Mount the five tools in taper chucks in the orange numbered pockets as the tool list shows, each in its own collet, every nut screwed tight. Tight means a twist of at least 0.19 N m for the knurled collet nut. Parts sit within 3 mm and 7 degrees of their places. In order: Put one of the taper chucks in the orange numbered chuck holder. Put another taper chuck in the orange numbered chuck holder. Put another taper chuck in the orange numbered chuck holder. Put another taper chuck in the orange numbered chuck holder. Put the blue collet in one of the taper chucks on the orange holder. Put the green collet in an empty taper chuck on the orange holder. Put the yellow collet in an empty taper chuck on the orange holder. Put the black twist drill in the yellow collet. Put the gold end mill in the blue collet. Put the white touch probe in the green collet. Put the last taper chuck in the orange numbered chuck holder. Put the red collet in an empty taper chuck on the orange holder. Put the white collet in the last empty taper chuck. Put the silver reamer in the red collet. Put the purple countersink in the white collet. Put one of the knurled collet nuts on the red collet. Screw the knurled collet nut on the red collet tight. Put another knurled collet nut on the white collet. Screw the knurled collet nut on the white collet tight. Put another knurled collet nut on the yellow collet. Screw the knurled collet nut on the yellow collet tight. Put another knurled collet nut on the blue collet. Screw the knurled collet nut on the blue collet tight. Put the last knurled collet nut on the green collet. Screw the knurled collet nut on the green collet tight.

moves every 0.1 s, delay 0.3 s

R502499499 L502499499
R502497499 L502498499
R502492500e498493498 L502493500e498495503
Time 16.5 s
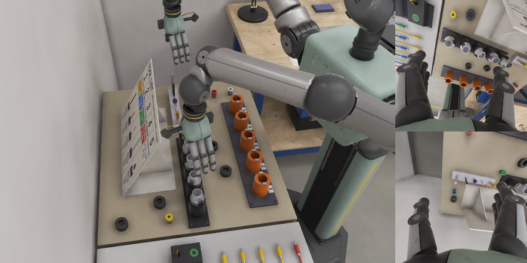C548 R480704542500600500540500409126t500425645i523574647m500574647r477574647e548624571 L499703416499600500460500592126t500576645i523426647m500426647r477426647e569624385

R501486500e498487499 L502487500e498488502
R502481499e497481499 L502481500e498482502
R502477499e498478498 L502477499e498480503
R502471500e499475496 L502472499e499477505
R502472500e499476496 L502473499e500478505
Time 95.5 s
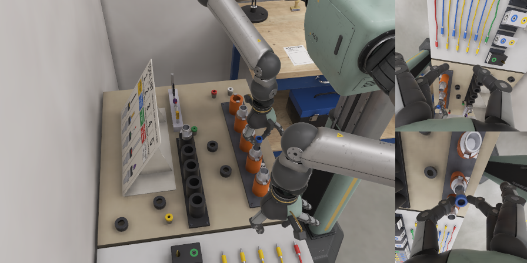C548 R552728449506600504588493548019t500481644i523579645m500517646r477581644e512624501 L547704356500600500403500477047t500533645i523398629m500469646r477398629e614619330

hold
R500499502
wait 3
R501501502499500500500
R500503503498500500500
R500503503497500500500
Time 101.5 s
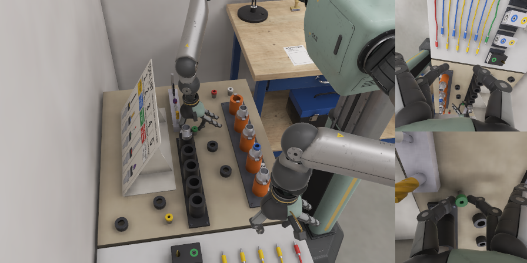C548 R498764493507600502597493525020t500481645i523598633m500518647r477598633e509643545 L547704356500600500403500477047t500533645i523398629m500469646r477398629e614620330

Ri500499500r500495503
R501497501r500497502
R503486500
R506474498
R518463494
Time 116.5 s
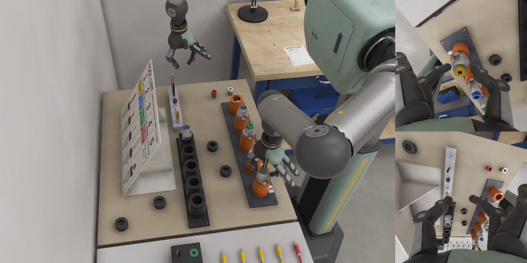C548 R485713531507600503591493541029t500475645i523601630m500522646r477599633e526613582 L555738422501600504408499540040t500529645i523400632m500471646r477399631e560630355

R499540501500499501500e492529495 L500477470499492500500
R502533500i500504497 L498478458499488500500
R502521499i500504496 L497479451499486500500
R502510498 L496479448499485500500
Ri500503497 L496479448499486500500i500496496e549492479
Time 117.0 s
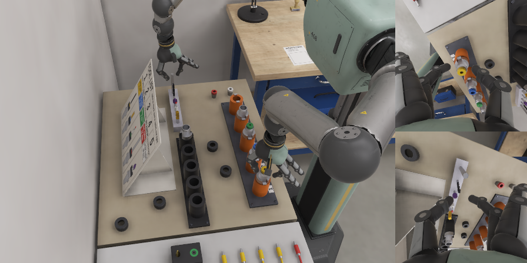C548 R476734536509600504587491548029t500475645i523599632m500522647r477601631e519624574 L554726410500600503404499528041t500530645i523402633m500471646r477397629e574622344

Ri500502498 L496479449499486500500e546493484
L496479450499485499500
L495479450499485499500
L495479450499486500500i500496496
Ri500502498 L496481455499487500500
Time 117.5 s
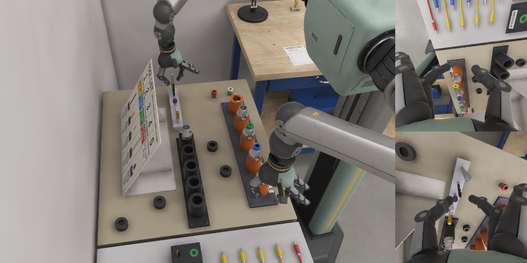C548 R477736535508600504587491548029t500475646i523599632m500522647r477601631e519626574 L551715383499600502400499503041t500530645i523402633m500472646r477397629e597619334

L497484463499489499500
L498488473499492499500i500494494
Ri500505496 L499492483498495500500e502495500
L500496492
L500498499i500496496
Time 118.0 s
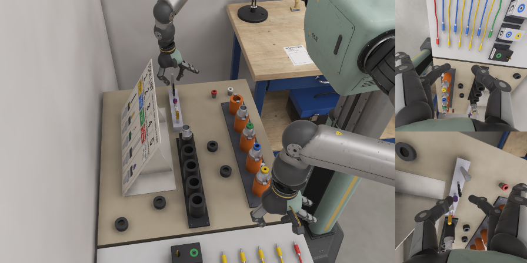C548 R477736535508600504587491548029t500475646i523597634m500522647r477601631e519626574 L548705358500600502402501478041t500530645i523402633m500472646r477397629e615621330

L501500501500500500500
Ri500502498
hold
hold
R501499501i500502498 L501499501i500496496
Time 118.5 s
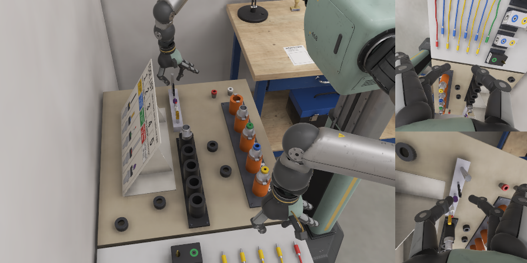C548 R476736536508600504587491548029t500475646i523601630m500522647r477601631e519626574 L548704356500600500403500476041t500530645i523401633m500472646r477397629e615620330

R501499502i500503497 L501499502
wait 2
Li500496496
hold
R501504500
R502511500
R502520501t500505500i500502498m500496500 Li500496496
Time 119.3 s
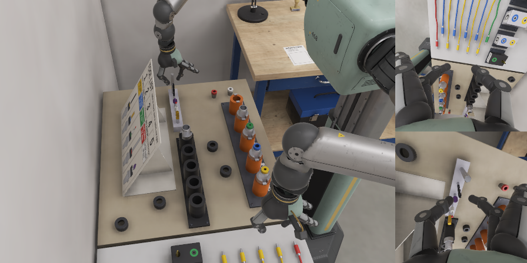C548 R476736536508600504587491548029t500475646i523601631m500522647r477601631e519626574 L548704356500600500403500476041t500530645i523402633m500472646r477397629e615620330

R502526501t500506500m500495500e497523496
R502529501m500495500
R502528501t500505498i500502498m500494498r500501499
R501522500t500502500i500503497m500498500r500502498 Li500496496
R501516500t500505500m500496500
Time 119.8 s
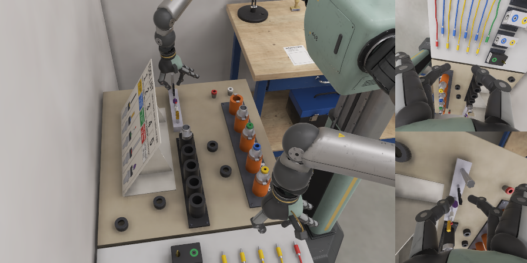C548 R477746536508600504587491548022t500479646i523600632m500519647r477601631e518634572 L548704356500600500403500476041t500530645i523402633m500472646r477397629e615620330

R501509500i500503497m500497501
Rt500505500m500496500
Rt500506500m500495500 Li500496496
R501499501t500506500m500495500
Rt500506500m500495500
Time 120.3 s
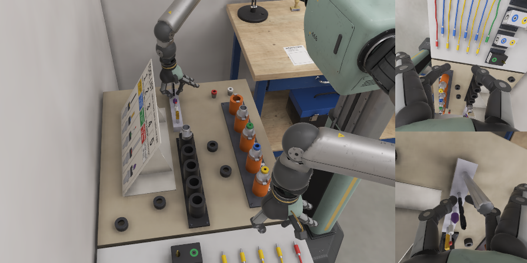C548 R477756536508600504587491548013t500484645i523599632m500514647r477600631e517639570 L548704356500600500403500476041t500530645i523403634m500472646r477397629e615620330

Rt500502499m500498499
Rt500506497i500503498m500491496r500501499 Li500496497
Rt500510495i500499500m500484492r500498502
Rt500513493i500496503m500481490r500495504
Ri500494505r500493505 Li500496496
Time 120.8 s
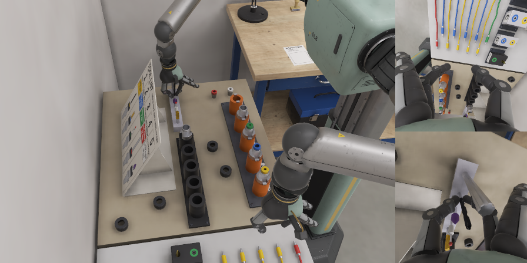C548 R477756536508600504587491548005t500488646i523599633m500511647r477600631e517639570 L548704356500600500403500476041t500530645i523403634m500472646r477397629e615620330

Rt500513494i500494505m500481491r500493505
R501493501i500493505r500493505 Li500496497
R501482501i500494504r500493504
R504472497i500495503r500493504
R511467492i500495503r500495503 Li500499499
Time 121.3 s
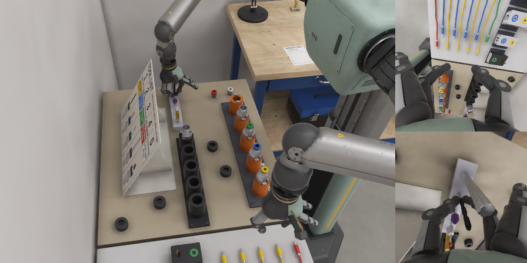C548 R477756536508600504587491548002t500489645i523595636m500509646r477593637e517639570 L548704356500600500403500476041t500530645i523401632m500472646r477397629e615620330

R520469485i500494503r500494503
R530475477
R538479469i500495502e500490498
R542481464i500495502r500496502e496490492
R543481461i500495502
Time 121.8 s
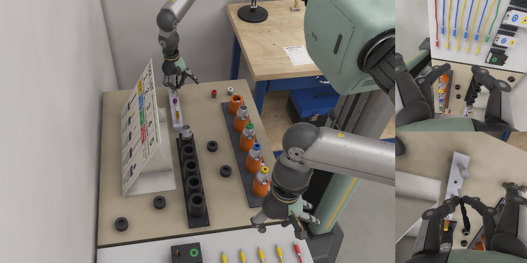C548 R481742532507600504587492548002t500489645i523586641m500509646r477584642e519632575 L548704356500600500403500476041t500530645i523397629m500472646r477397629e615620330

R542482460
R541483459
R541484458
R539485457e485491463
R538486455e485482453
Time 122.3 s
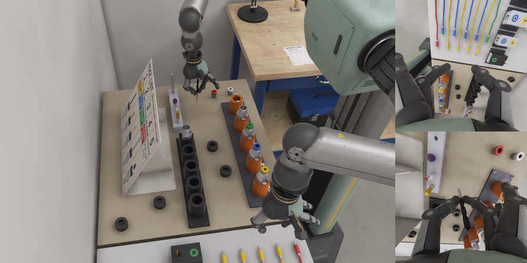C548 R503732512507600504587492548002t500489645i523579644m500509646r477579645e517627571 L548704356500600500403500476041t500530645i523398629m500472646r477397629e615620330

R536487454e487485449
R535488454e489494451
R534488452e493497446
R533489451e497487442
R530491451e502487441
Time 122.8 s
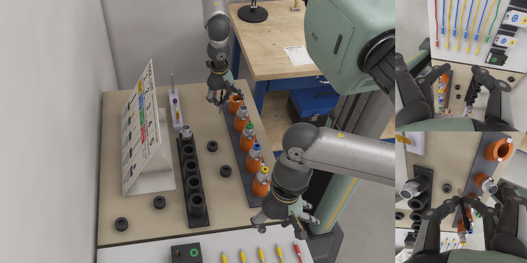C548 R524724487507600504587492548002t500489645i523578645m500509646r477578645e510621549 L548704356500600500403500476041t500530645i523398629m500472646r477397629e615620330

R529492450e506493442
R528493449e509499445
R526494448e512503447
R524495449e516504448 L501498502
R521496452e518503453
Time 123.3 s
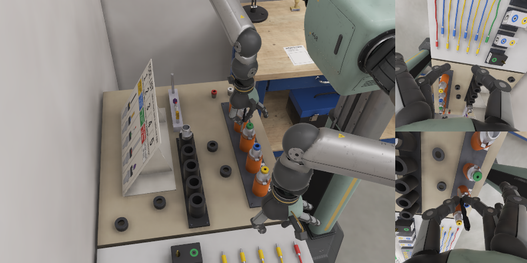C548 R541719459507600505587492548002t500489645i523578645m500509646r477578645e509617517 L548704356500600500403500476041t500530645i523398629m500472646r477397629e615620330

R518498458499500499500e518502461
R515500466
R510504477
R506509487
R502509495
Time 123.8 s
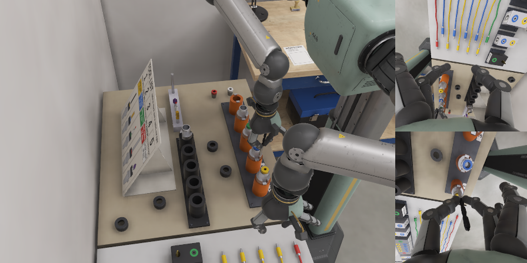C548 R553717431508600504587491548002t500489645i523578645m500509646r477578645e518618490 L548704356500600501403500476041t500530645i523398629m500472646r477397629e615620330

R501504499
hold
hold
hold
hold
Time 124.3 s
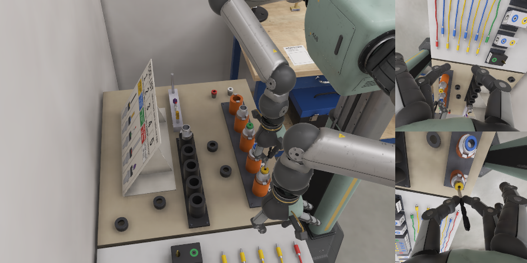C548 R555721424508600504587491548002t500489645i523578645m500509646r477578645e522621483 L548704356500600501403500476041t500530645i523398629m500472646r477397629e615620330

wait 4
R500500503
hold
hold
hold
R501503502501500500500
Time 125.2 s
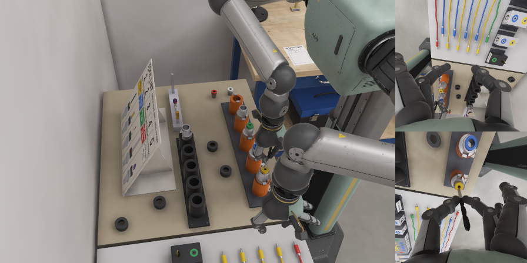C548 R555721424508600504587491548002t500489645i523578645m500509646r477578645e522621483 L548704356500600501403500476041t500530645i523398629m500472646r477397629e615620330

R502506503501500499500
R502505503
hold
hold
hold
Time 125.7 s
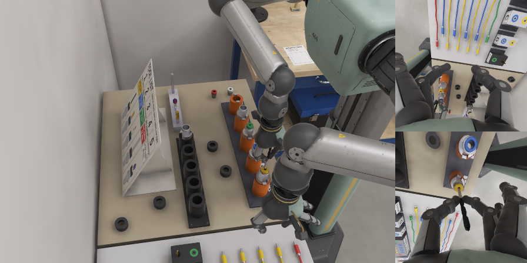C548 R555722424509600505587490548002t500489645i523578645m500509646r477578645e522622483 L548704356500600501403500476041t500530645i523398629m500472646r477397629e615620330

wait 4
R501501500
R501502499
R501503500
R501503501
R501504502
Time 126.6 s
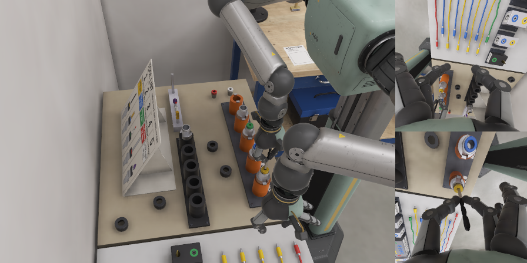C548 R555723424509599505587490548002t500489645i523578645m500509646r477578645e522622483 L548704356500600501403500476041t500530645i523398629m500472646r477397629e615620330

R501504502
R501504501
R501504501
R501505502
R501505502
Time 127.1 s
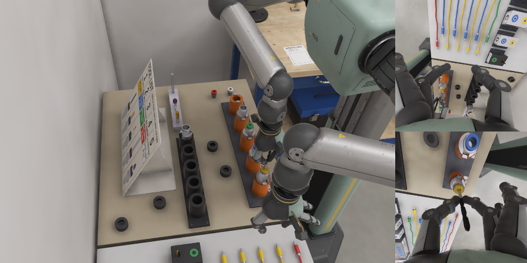C548 R555726424509599505587490548002t500489645i523578645m500509646r477578645e522624482 L548704356500600501403500476041t500530645i523398629m500472646r477397629e615620330

R501504501
R501504501
R501504501
R501504501
R501504502
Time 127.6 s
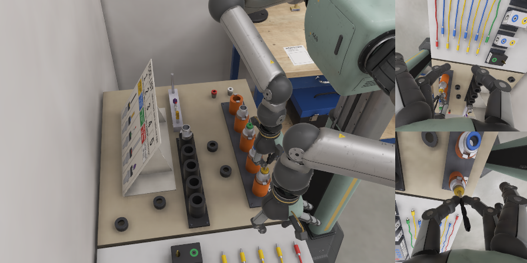C548 R556729424509599505587490548002t500489645i523578645m500509646r477578645e522626481 L548704356500600501403500476041t500530645i523398629m500472646r477397629e615620330

R501505502
R500504502
R501503501
R501501501
hold
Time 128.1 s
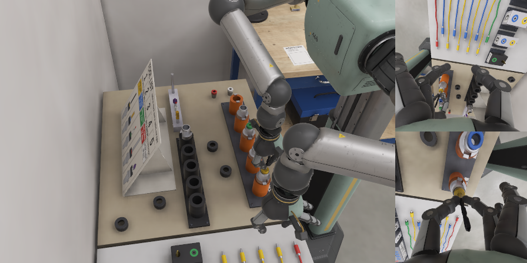C548 R555731424509599505587490548002t500489645i523578645m500509646r477578645e522628481 L548704356500600501403500476041t500530645i523398629m500472646r477397629e615620330

hold
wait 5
R501499501t500506498m500490496
Rt500501500m500499500
Rt500499500m500501500
R501497502
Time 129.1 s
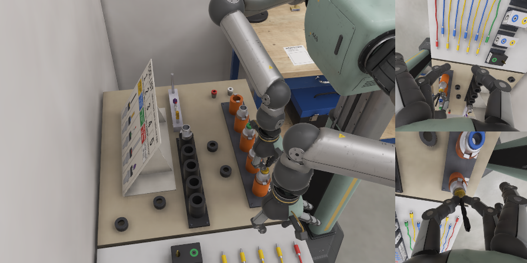C548 R555732424509599505587490548002t500489645i523578645m500509646r477578645e522628481 L548704356500600501403500476041t500530645i523398629m500472646r477397629e615620330

R501488502t500499499m500500499
R501476501t500499499m500501499
R500466502t500495499i500502499m500505499r500502499
R499462504t500490500i500512494m500510500r500513493
R493467510t500489500i500517491m500511500r500517490
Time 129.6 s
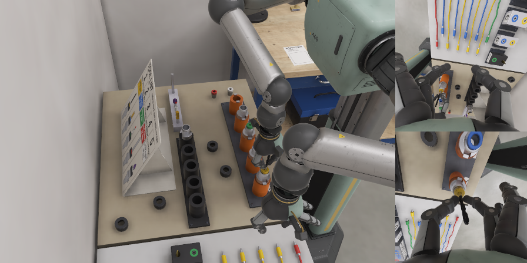C548 R555729424509599505587490548006t500487645i523578645m500511646r477578645e522627482 L548704356500600501403500476041t500530645i523398629m500472646r477397629e615620330

R484478519i500514492m500508501r500517489
R474493528500499500500i500512491r500512492
R466504537500498500500i500508494r500509493
R462510542500498500500i500507494
R461512544500498501500e486499541
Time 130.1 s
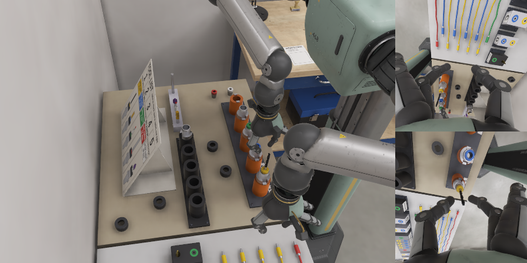C548 R551713429509600504587490548027t500477645i523594636m500522646r477595636e519617489 L548704356500600501403500476041t500530645i523398629m500472646r477397629e615620330

R461513544500498501500i500503498r500502498
R461513543500498501500
R461515543500498500500
R461517543500498500500r500502498
R460518543500498501500i500501499
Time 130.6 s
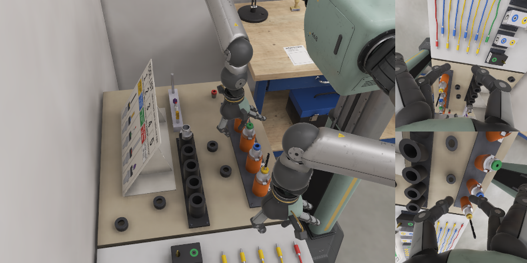C548 R529719452508600505585491552029t500476644i523603629m500523647r477602630e510616512 L548704356500600501403500476041t500530645i523398629m500472646r477397629e615620330

R461519542500498501500i500502498e499504531
R462520542500498501500
R462520542500498501500
R463521542500498500500
R463522541500498501500
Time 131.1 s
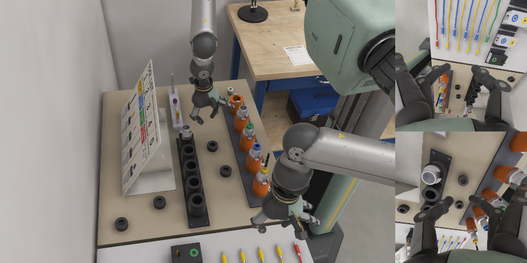C548 R507729476508600505583491555030t500476644i523601631m500523647r477601631e508619533 L548704356500600501403500476041t500530645i523398629m500472646r477397629e615620330

R466521538
R472518531499499501500e502517514
R480512524e502516511
R488507515500499501500
R494503507
